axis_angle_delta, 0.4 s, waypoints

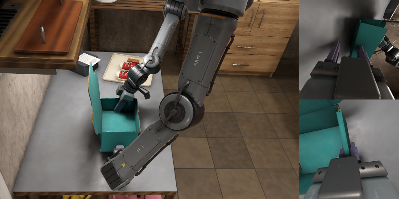R 280 -105 24, 41 -1 -91, -1 -100 0, 13. L 281 198 45, -1 -80 -60, -2 -60 80, 56. Base. Camera 314 908 964, -13 -74 -66, -99 11 8

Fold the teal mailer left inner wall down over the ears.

right position: 0.0 0.1 -0.8; rotation: -0.10 -0.99 0.09 1.4; gripper: 0.8
left position: -0.3 -3.0 1.0; rotation: -1.00 0.03 -0.01 0.3; gripper: 5.6
base: 0.1 0.0 0.0
